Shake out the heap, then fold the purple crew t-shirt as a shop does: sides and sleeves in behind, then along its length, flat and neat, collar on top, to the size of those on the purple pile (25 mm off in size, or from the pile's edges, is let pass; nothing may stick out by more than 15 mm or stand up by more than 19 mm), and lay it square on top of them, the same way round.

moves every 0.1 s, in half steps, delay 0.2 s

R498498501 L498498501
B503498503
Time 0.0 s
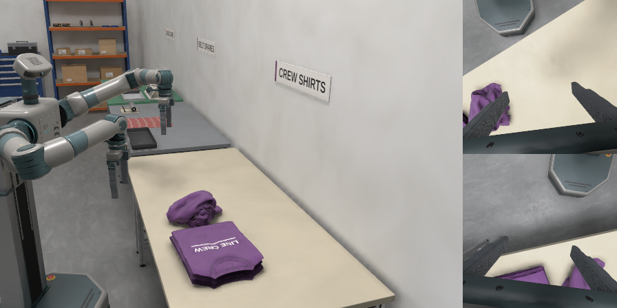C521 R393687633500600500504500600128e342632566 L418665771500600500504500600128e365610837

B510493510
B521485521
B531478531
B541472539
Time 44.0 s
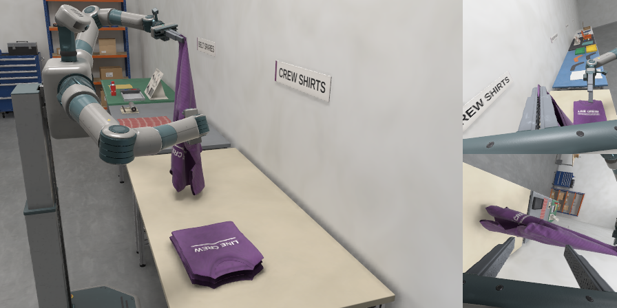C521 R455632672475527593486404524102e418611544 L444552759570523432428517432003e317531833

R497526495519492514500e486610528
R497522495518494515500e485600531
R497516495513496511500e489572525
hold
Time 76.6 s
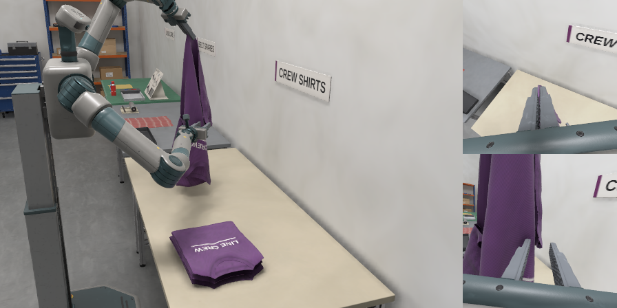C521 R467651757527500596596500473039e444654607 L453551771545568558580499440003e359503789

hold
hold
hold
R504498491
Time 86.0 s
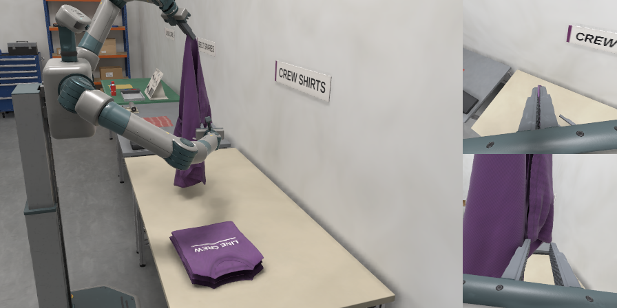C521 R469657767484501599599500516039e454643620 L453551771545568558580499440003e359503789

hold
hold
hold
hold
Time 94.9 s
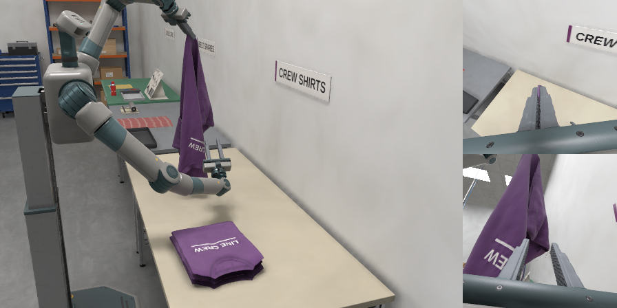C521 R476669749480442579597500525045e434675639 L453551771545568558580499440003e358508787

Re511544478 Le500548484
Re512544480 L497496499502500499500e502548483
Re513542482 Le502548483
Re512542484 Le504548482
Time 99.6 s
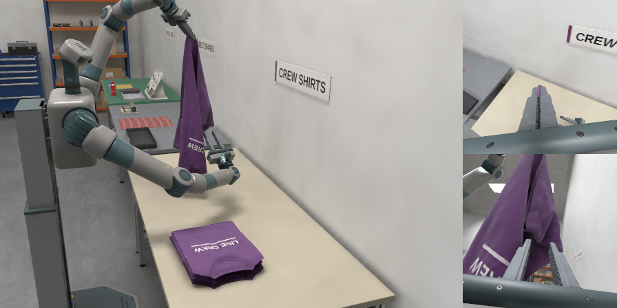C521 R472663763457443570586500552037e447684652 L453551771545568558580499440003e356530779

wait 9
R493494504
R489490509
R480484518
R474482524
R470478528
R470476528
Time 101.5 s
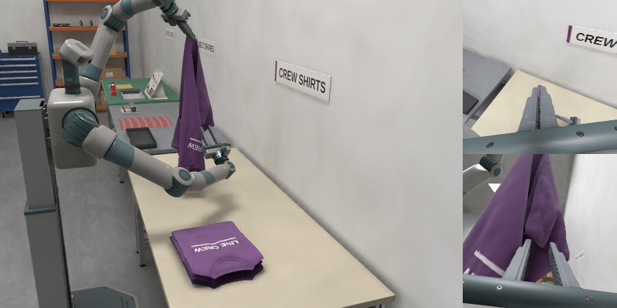C521 R466658770457443570586500552037e446685653 L453551771545568558580499440003e356530779

R485466515
R491470509
R495480503
R497490499500500500497
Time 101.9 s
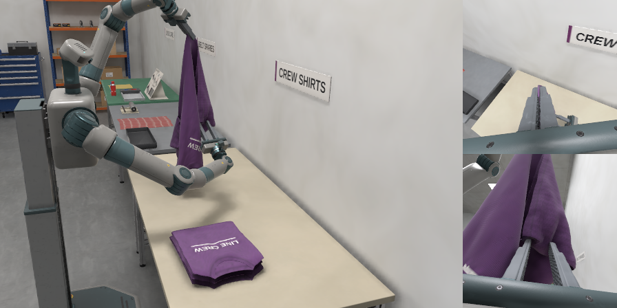C521 R463653774457443570586500552037e447683654 L453551771545568558580499440003e356530779

hold
hold
hold
hold
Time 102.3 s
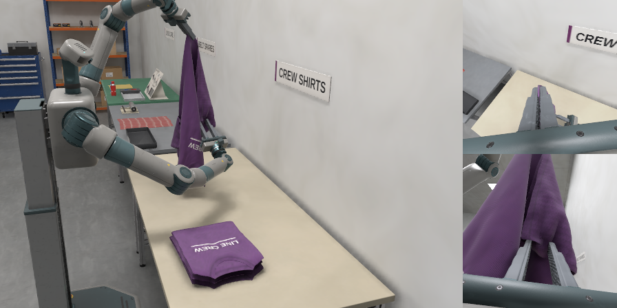C521 R463652774457443570586500552034e447683654 L453551771545568558580499440003e356530779

hold
R497496499500500500503
hold
R497496499500500500497
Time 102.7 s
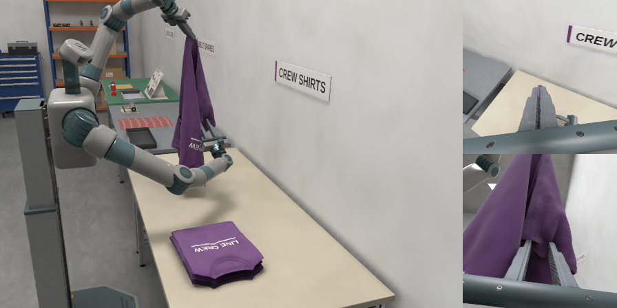C521 R463652774457443570586500552035e447683654 L453551771545568558580499440003e356530779

hold
hold
hold
hold
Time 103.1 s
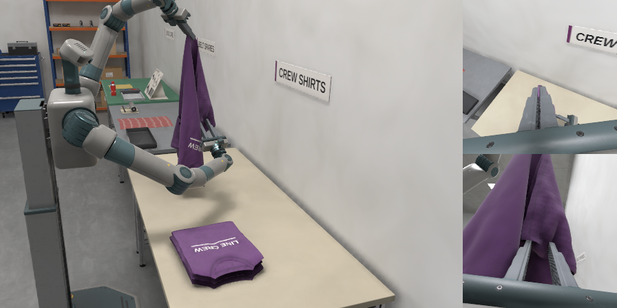C521 R463652774457443570586500552034e447683654 L453551771545568558580499440003e356530779

hold
R498498497502500499503
hold
hold
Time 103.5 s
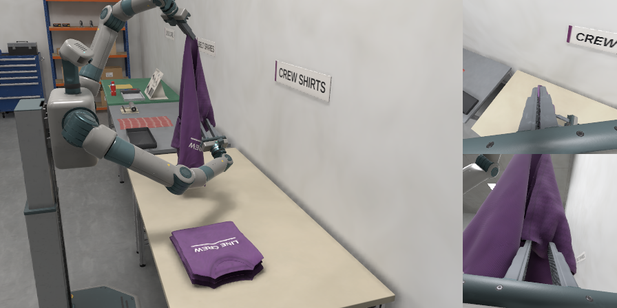C521 R463652774457443570586500552034e447683654 L453551771545568558580499440003e356530779

R497498499500500500497
hold
hold
hold
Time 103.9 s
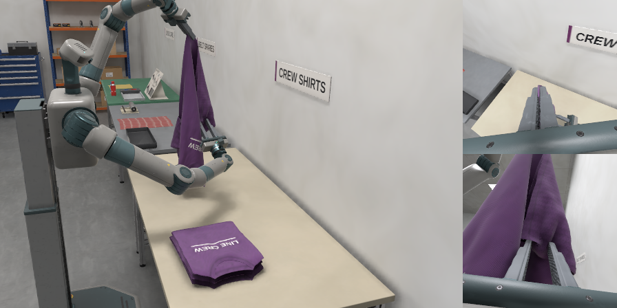C521 R463652774457443570586499552034e447683655 L453551771545568558580499440003e356530779

hold
hold
R497498499500500500503
hold
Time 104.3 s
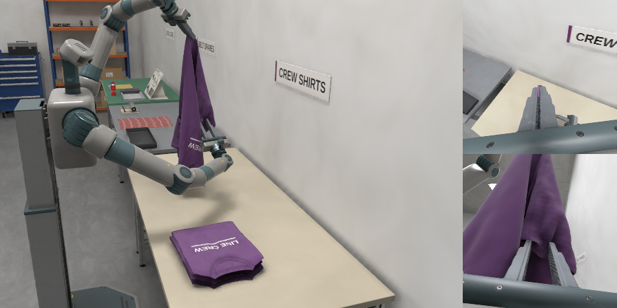C521 R463652774457443570586499552034e447683655 L453551771545568558580499440003e356530779

hold
R496498497500500500497
hold
hold
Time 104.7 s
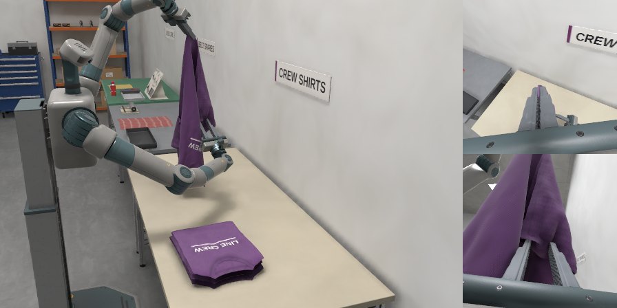C521 R463652774457443570586499552037e447683655 L453551771545568558580499440003e356530779

hold
hold
hold
R499498498500500500503
hold
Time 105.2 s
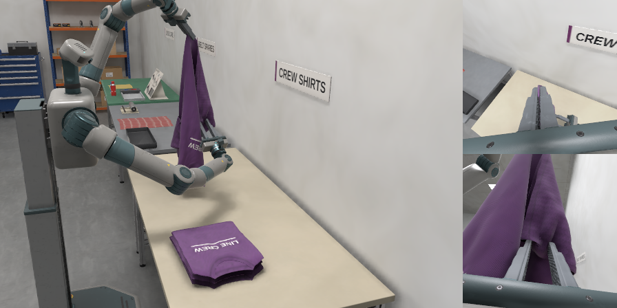C521 R463652774457443570586500552034e447683655 L453551771545568558580499440003e356530779

R499496498500500500497
hold
hold
R496498497
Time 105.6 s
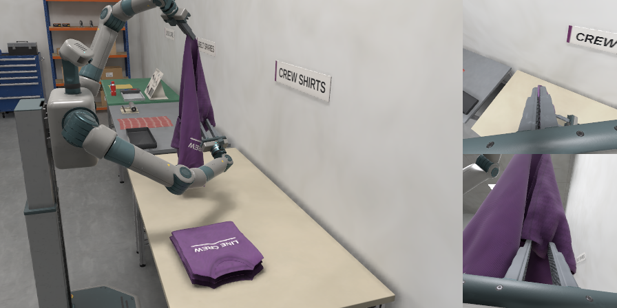C521 R463652774457443570586500552034e447683655 L453551771545568558580499440003e356530779

hold
hold
R497498499500500500503
hold
R497498499500500500497
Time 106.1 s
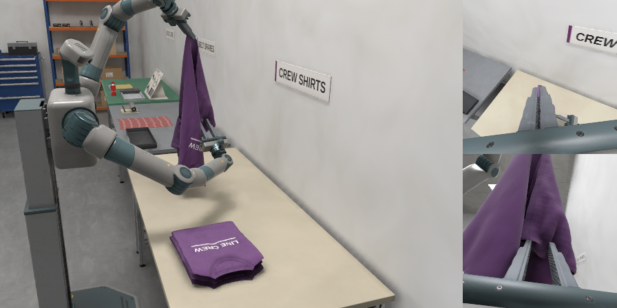C521 R463652774457443570586500552034e447683654 L453551771545568558580499440003e356530779

hold
hold
hold
R498500497503504496503
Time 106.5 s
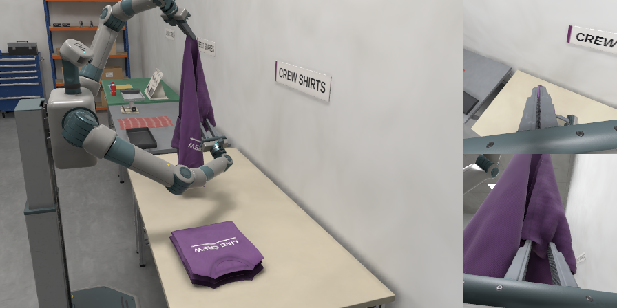C521 R463652774457443570586500552034e447683655 L453551771545568558580499440003e356530779

R500502496507508492505
R499506494510512485500
R501508493512516480500
R501512493514520476500
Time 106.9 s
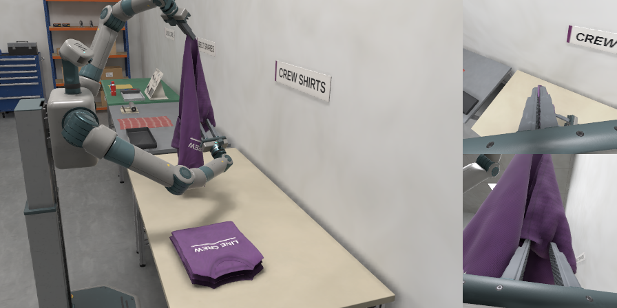C521 R463652774458443570586498550039e447683654 L453551771545568558580499440003e356530779

R502514492517522472504
R502514492518522471500
R501514490518524471500
R501510493517524472500
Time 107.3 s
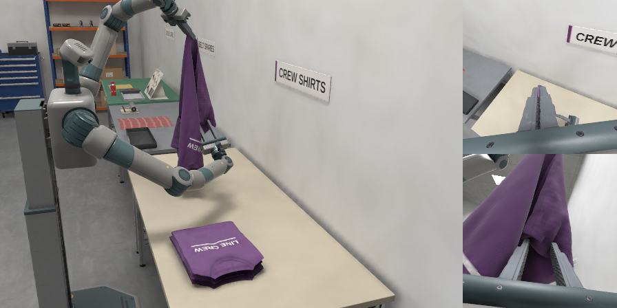C521 R464654773458443570590484541043e445685655 L453551771545568558580499440003e356530779

R498504492517524472505
R497498495516522471500e497502504
R495492496517522470500
R494490497517524470500
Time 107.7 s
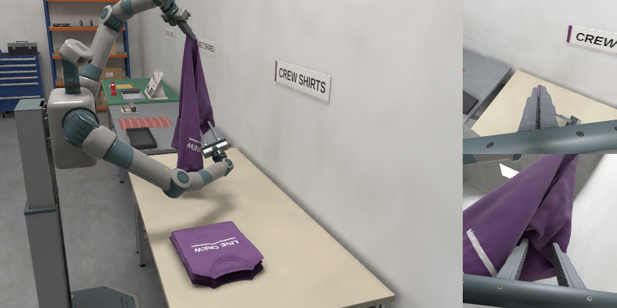C521 R464656772458442570590466526048e443687655 L453551771545568558580499440003e356530779

R494488497518524471504
R494488497518524471500
R496488497517522472500
R495488498517522472500
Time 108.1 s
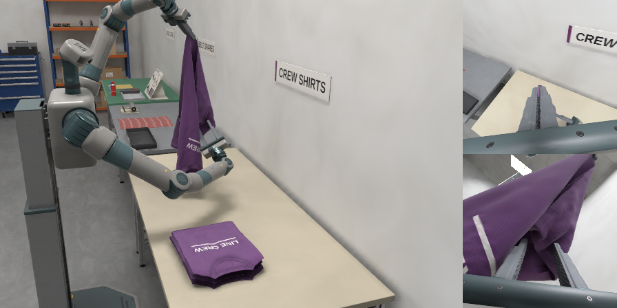C521 R464655772458443570586449510052e443689655 L453551771545568558580499440003e356530779

R495488498517522472504
R493486499517522472500
R491484500514520476500e499500503
R489478504509514483500
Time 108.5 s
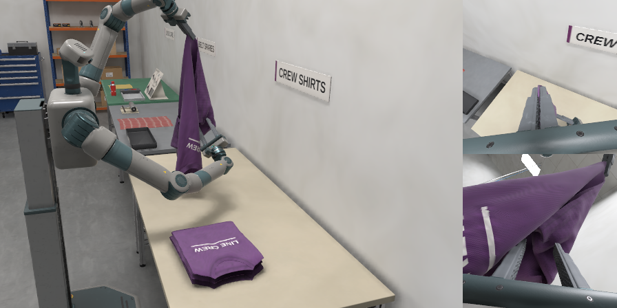C521 R463654772457443570577436494056e442690655 L453551771545568558580499440003e356530779

R488474507
R490474508
R492480507
R493486504
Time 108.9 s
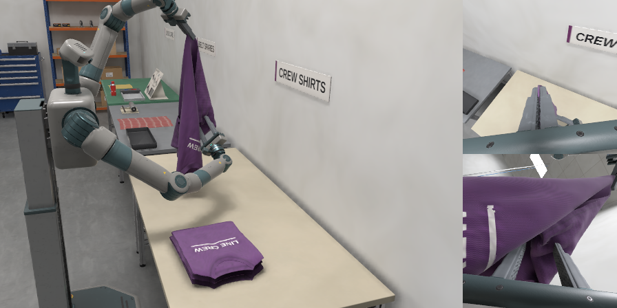C521 R462651772458443570568429483056e441690655 L453551771545568558580499440003e356530779

hold
hold
hold
hold
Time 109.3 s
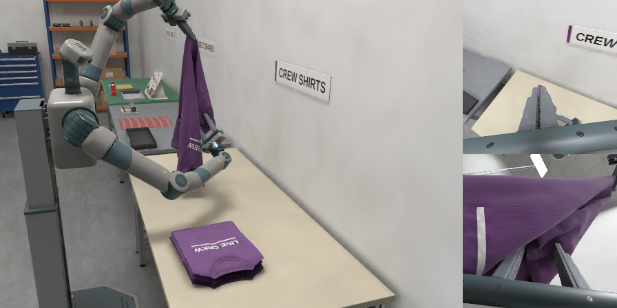C521 R461648774458443570568429483056e442690656 L453551771545568558580499440003e356530779

hold
R499498498500500500494
R497496499
R496496500500500500490
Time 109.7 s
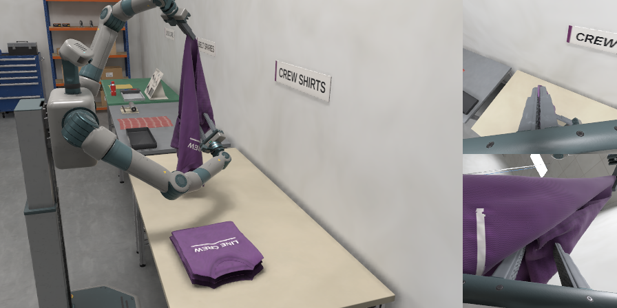C521 R461648774458443570568429483056e442690656 L453551771545568558580499440003e356530779

R494494501502500499490
R492492502502500499490
R493492504500500500490
R493490504500500500490
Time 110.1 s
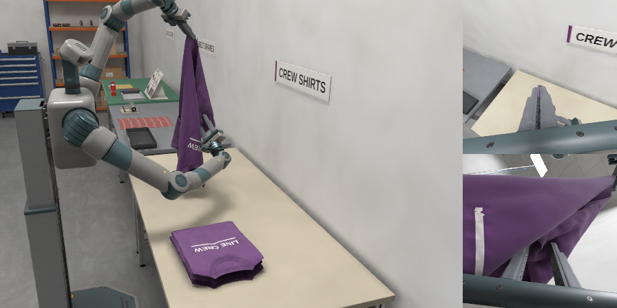C521 R461648774458443570568429483040e442690656 L453551771545568558580499440003e356530779

R493492504500500500490
R492492502500500500490
R492492502500500500490
R494494501500500500495
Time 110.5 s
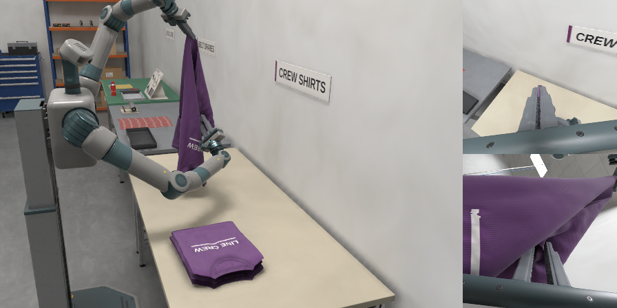C521 R460647775458443570568429483020e442689656 L453551771545568558580499440003e356530779

R496496500500500500495
hold
hold
hold
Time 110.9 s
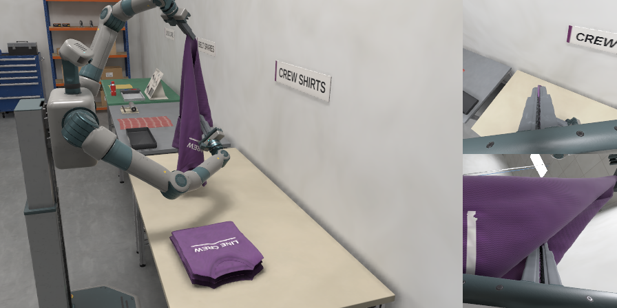C521 R460646775458443570568429483004e442690656 L453551771545568558580499440003e356530779

hold
hold
hold
hold
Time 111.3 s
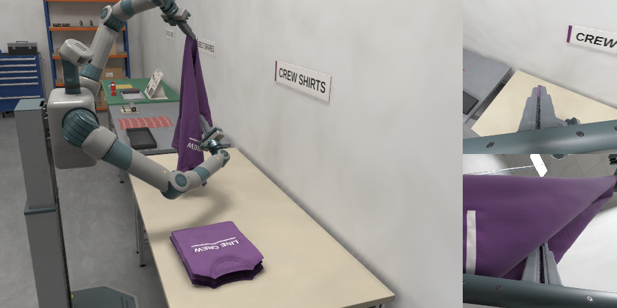C521 R460646775458443570568429483004e442690657 L453551771545568558580499440003e356530779

hold
hold
R496492497 L496492497
R496482497e502480503 L496482497e506488499
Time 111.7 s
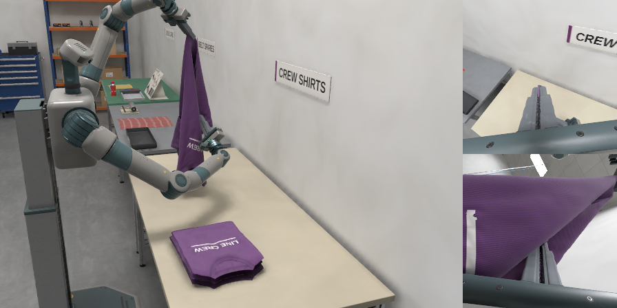C521 R460646775458443570568429483004e442690657 L453551771545568558580499440003e356530779

R496466497e503464505 L496466497e506470499
R497450499e501448506 L498450497e506454499
R496436497e503440505 L496436497e508448498
R496430497e503438505 L496430497e509446495
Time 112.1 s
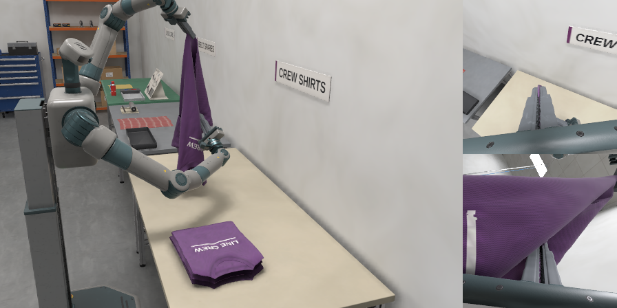C521 R460644775458443570568429483004e442688656 L453549772545568558580499440003e356528779

R498432497e503438505 L496434497e508446498
R499436498e503438505 L498436497e507446496
R499440498e501440506 L498440497e508446498
R497442499e501440506 L497440499e506446499
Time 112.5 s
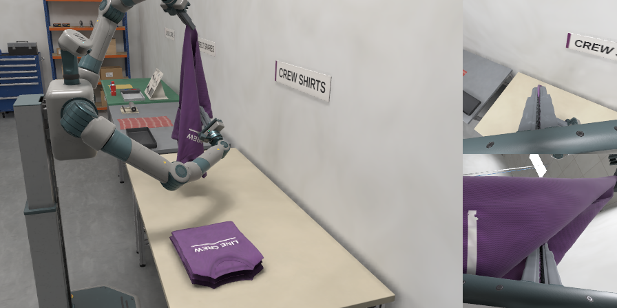C521 R460634775458443570568429483004e442678656 L453538771545568558580499440003e356519778

R496444497e498442505 L496444497e507446501
R496444497e498442505 L496444497e505446502
R496442497e501440506 L496442497e506446499
R497442499e501440506 L496442497e506446499
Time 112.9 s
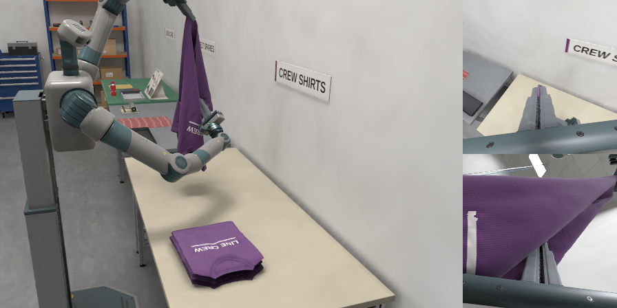C521 R460625775458443570568429483004e442669656 L453529771545568558580499440003e356510778

R497444499e501440506 L496442497e507448501
R499452498e499444507 L496450497e506448503
R496464497e497454506 L497464499e507458505
L497480499
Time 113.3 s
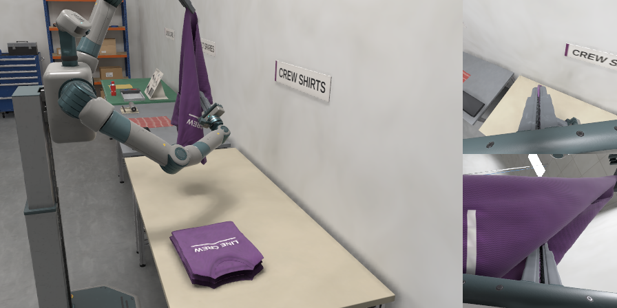C521 R460616775458443570568429483004e442660656 L453520771545568558580499440003e356501778

R496490497
hold
hold
hold
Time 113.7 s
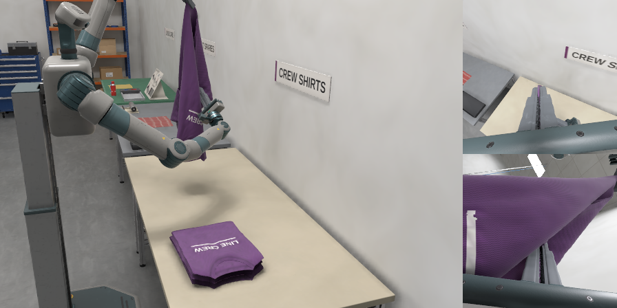C521 R460612775458443570568429483004e442654656 L453516771545568558580499440003e356495779

R499492494497498502500 L494500497500504500500
R502488487492496502500 L490504494500510500500
R506484478484494504500 L486512496498516501500
R509480472478492505500 L484516495498522501500
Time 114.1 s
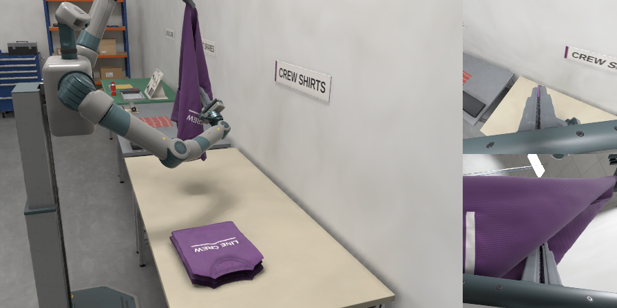C521 R460611775458443570568429483004e442654656 L453516772545568558580499440003e356495779

R513476465473492506500 L482522496499526503500
R514474463472490507500 L479526496499528503500
R514474460470488508500 L478528494499530503500
R514472460470488508500 L478528494499530503500
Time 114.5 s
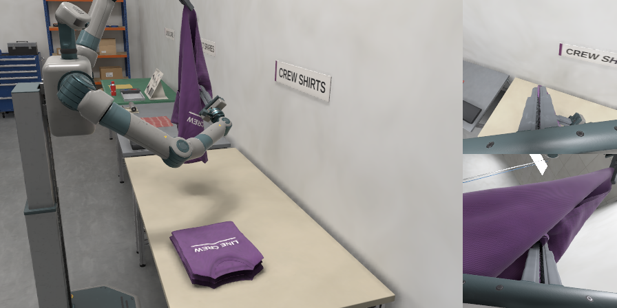C521 R461609772456449574571430494004e446651649 L452519771551568553573499432003e352496786

R514472460470488508500 L478528494499530503500
R514474460470490508500 L478526494499530503500
R516474459470490508500 L478526494498530501500
R513474458468488509500 L476526495498532501500
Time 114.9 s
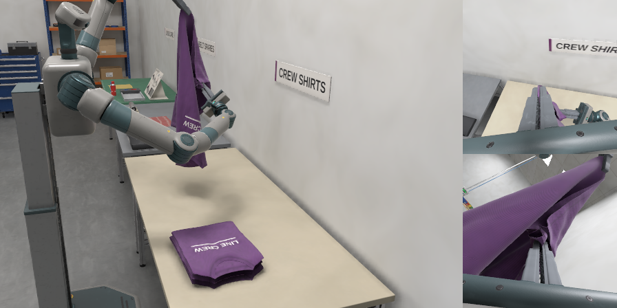C521 R464605765454460579574433510004e453642639 L449524771558569544560500420003e348500795

R513472458468488509500e535418455 L476528495499530503500
R513472458468488509500 L476528495497530504500e479532553
R513472458470488508500 L476528493497530504500
R515472457470488508500 L477528492499532503500
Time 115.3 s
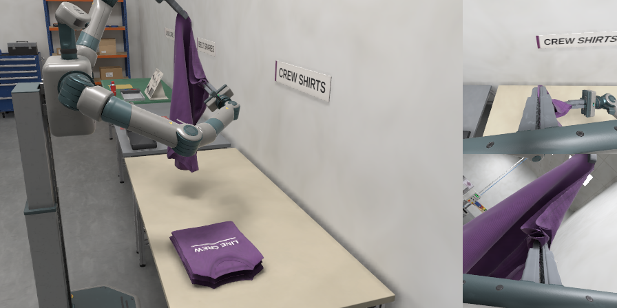C521 R467601759450472582576440526004e459631630 L445528770564570533546500411003e343504805

R513474458469488506500 L476528493499532503500
R513474458469488506500 L476528495499530503500
R512474456469490506500 L476528493498530501500
R512472456470490508500 L476528493499530503500
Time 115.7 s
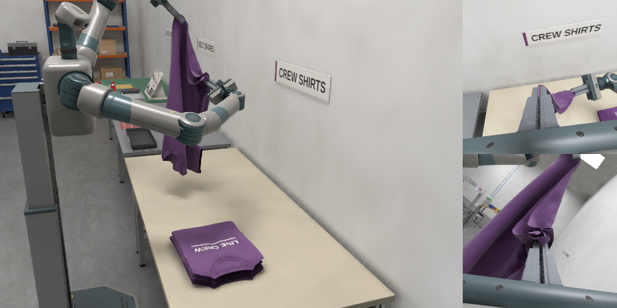C521 R470597752446484583576449540004e463618624 L442534769567571521530500405003e340510813

R511472455469490506500 L476528493499532503500
R510472456470490503500 L473528492499530503500
R510472456469494497500 L473532492499530503500
R510472456468496492500 L472534491499530503500
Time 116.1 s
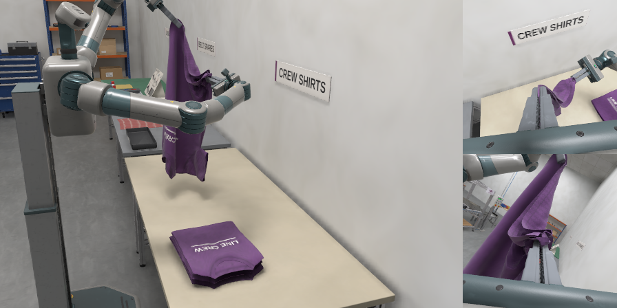C521 R472593746442496581575460552004e465607620 L439538769569572509514500401003e337516821

R507472455468498488500 L472536491499530503500
R506472453468498488500e499414487 L471536489499530503500
R506472453467498486500 L472536491501528502500e486542533
R508472452467498486500 L472536491501528502500e487540530
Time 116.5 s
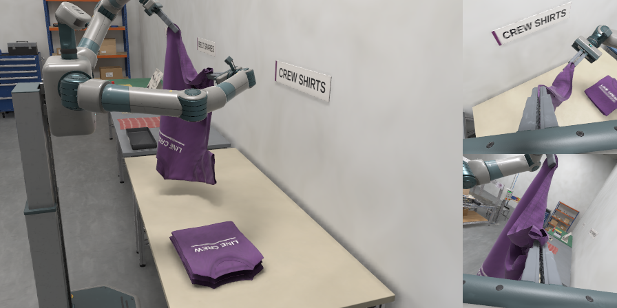C521 R474589739439511579573469561004e466594617 L435544767569573498497500400003e334524828

R508470452469498485500 L470536491502528503500e487538530
R506472453469498485500 L469536490500530504500
R508472452469498485500 L469536490500530504500
R508472452467498486500 L472536491499530503500
